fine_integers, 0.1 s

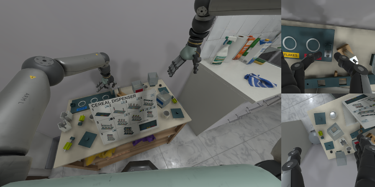R 572 -274 389, 0 0 -100, 0 100 0, 126, tips 0 -75 145, 23 74 147, 0 74 147, -23 74 147. L 738 226 135, 22 10 -97, 29 -96 -3, 27, tips 0 23 145, 23 -102 130, 0 -22 146, -23 -102 129. Base. Head -3 48. Camera 136 -5 707, 66 -4 -75, -6 -100 0
57153,-27421,38921,-11,-31385,-1,12610,0,-7530,14509,2303,7363,14674,0,7363,14674,-2303,7363,14674,73750,22587,13508,-30185,-4429,-3583,2743,0,2307,14476,2303,-10216,12951,0,-2206,14646,-2303,-10225,12945,0,0,0,-597,8388

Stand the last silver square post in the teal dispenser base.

57097,-27425,38948,-11,-31383,-1,12610,0,-7528,14510,2303,7360,14675,0,7360,14675,-2303,7360,14675,73767,22038,15829,-30103,-6540,-3652,3259,0,2607,14476,2303,-10246,12930,0,-2506,14646,-2303,-10252,12927,-4,-8,0,-597,8368
